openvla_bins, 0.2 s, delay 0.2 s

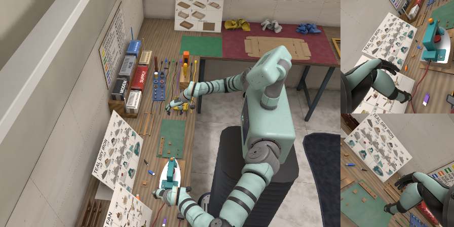R 27 -1 1650, 1 67 74, -100 -6 7, 52, tips 13 7 105, 20 72 105, 5 72 106. L -33 407 1381, 2 68 74, 79 44 -42, 60, tips 13 -3 105, 20 -75 106, 5 -76 106. Base. Camera 1487, -1 -67 -74

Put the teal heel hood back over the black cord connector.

done
